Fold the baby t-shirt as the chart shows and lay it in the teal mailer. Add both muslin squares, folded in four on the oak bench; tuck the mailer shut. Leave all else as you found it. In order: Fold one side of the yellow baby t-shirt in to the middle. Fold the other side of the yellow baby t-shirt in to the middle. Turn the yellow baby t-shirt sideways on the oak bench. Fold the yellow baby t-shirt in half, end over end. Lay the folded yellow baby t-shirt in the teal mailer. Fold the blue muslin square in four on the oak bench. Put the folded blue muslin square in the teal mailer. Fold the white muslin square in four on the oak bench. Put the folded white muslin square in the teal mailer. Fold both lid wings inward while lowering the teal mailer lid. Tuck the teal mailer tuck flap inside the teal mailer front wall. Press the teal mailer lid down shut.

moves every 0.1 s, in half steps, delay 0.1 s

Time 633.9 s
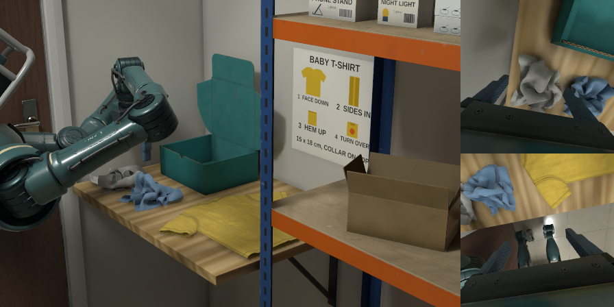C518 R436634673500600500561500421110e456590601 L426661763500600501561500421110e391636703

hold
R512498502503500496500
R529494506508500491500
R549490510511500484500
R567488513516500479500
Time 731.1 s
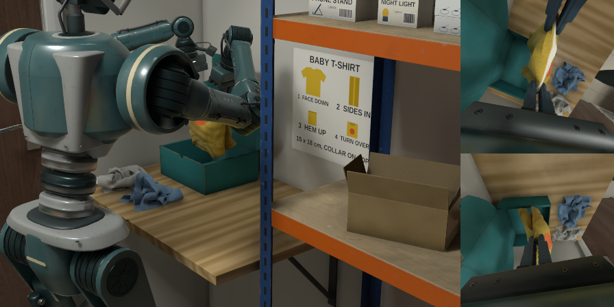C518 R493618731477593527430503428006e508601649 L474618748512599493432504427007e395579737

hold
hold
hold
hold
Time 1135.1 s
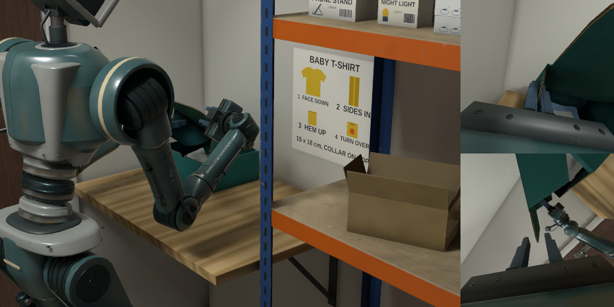C518 R482622723453508588449579466030e465651623 L466643783580503561561493421003e371654696

R497500506
R494500511502498500500
R491498517
R490500520500496502500
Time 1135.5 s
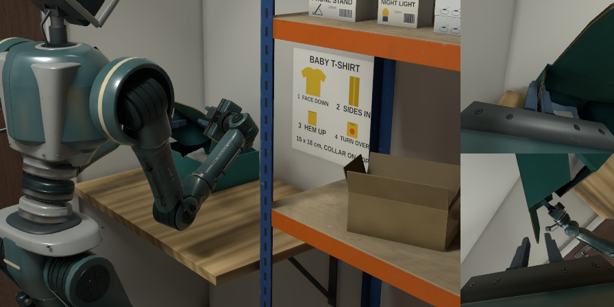C518 R480622725453507588450579466030e464651624 L466643783579503561561493421003e371654696

R488500520500496502500
R488500520502498502500
R490500522502498502500
R490500520
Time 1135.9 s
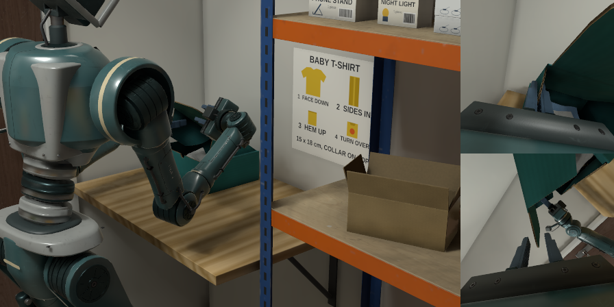C518 R478622730450506587449579465030e464649628 L466643783580503561561493421003e371654696

R491500517500498500500
R493500513500498502500
R497498507
hold
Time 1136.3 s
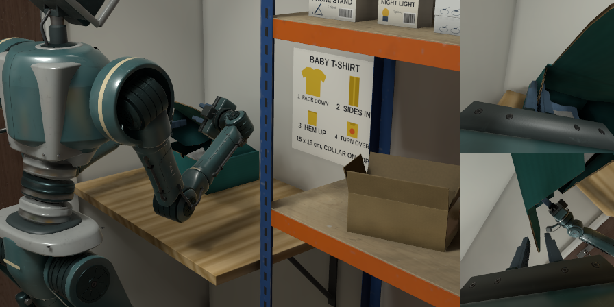C518 R476622733449506586449578465030e464648630 L466643783580503561561493421003e371654696

hold
R500502500500500500470
hold
hold
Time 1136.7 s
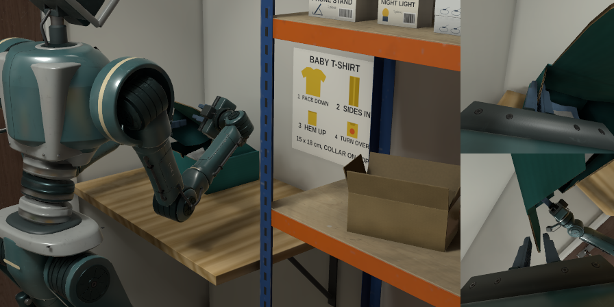C518 R476622733449506586449578465015e464648630 L466643783580503561561493421003e371654696

R500500500
hold
hold
hold
hold
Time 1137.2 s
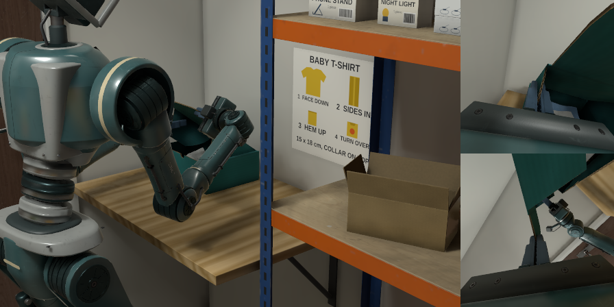C518 R476622733449506586449578464002e464648630 L466643783580503561561493421003e371654696

R500500500502500500507 L500500500500500500525
hold
hold
hold
hold
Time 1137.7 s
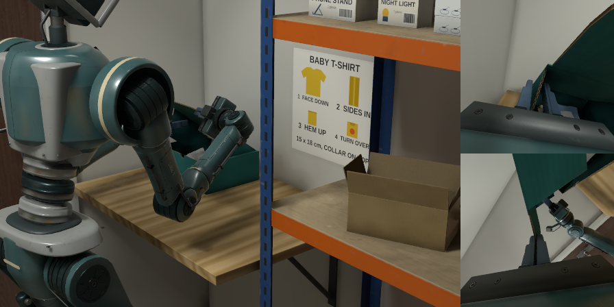C518 R476622733449506586449579465002e464648630 L466643783580503560561493421028e371654696

hold
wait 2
L494500497
L487500491
L477500483500500502500
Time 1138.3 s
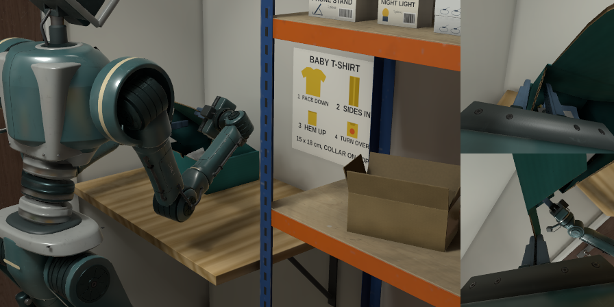C518 R476622733449506586449579465002e464648630 L464643782580503561561493421028e370654695

L468500475498500502500
L465500473497500504500
L463500472497500506500
L463498470495500505500
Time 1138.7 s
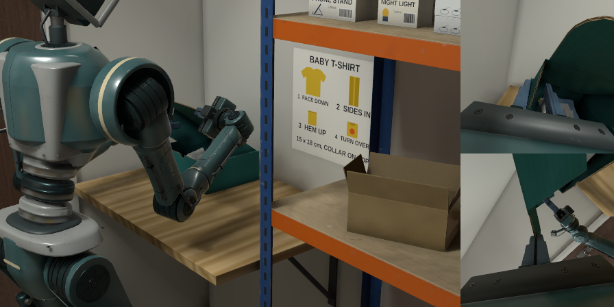C518 R476622733449506586449579465002e464648630 L457643776579506560561493421028e365656688

L465498469495500507500
L470496468496502509500
L472496468502504513500
L472496466505506515500
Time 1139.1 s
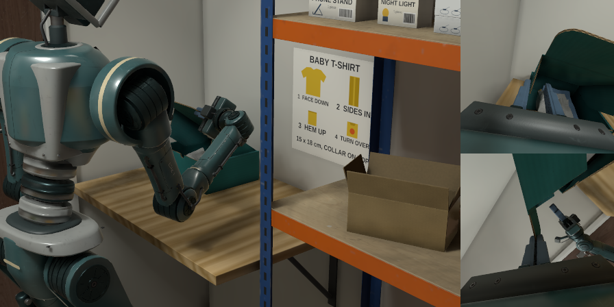C518 R476622733449506586449579465002e464648630 L450642769580513559560496420028e360657682

L474494464507506516500
L479494463507508516500
L483494464507508516500e476496485
L486496467509506516500e481498482
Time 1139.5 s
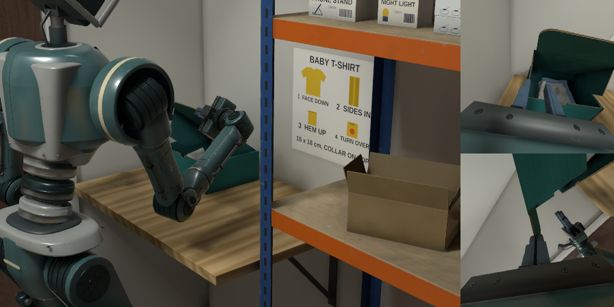C518 R476622733449506586449579465002e464648630 L444641761581520556556507417028e353656679

L486496467511504514500
L488496469511504514500
L490496469511506514500
L492496470511506514500
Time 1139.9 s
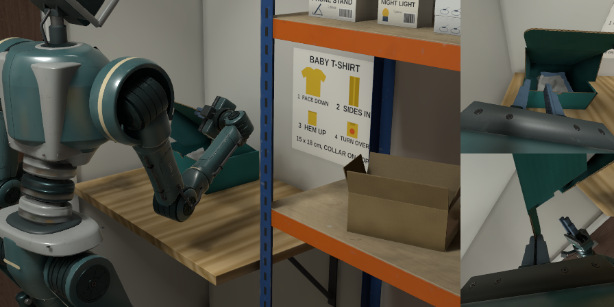C518 R476622733449505586449579465002e464648630 L442640754580524555551521417028e348655675

L493496472511504514500
L495496475510504512500
L498498479508504510500
L498498487
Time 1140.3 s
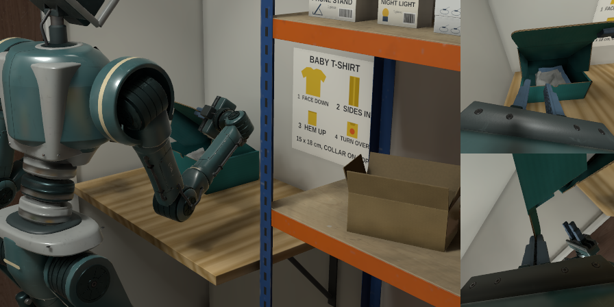C518 R476622733449505586449579465002e464648630 L440639749579527555546532417028e345655673

L499500496502500502500
L500500500
hold
hold
hold
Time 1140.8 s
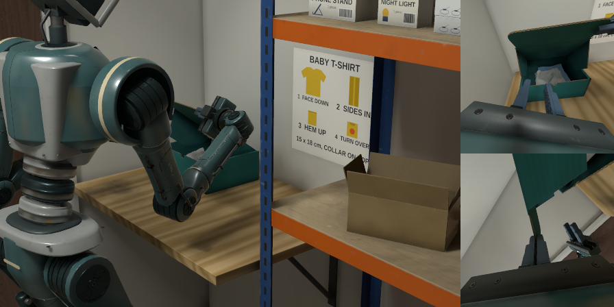C518 R476622733449505586449579465002e464648630 L440639748579528555546533417028e345655673

hold
L502500500
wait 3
R500502498500500498500 L502500498502502500540
R499506496505500495500 L503500494504502503540
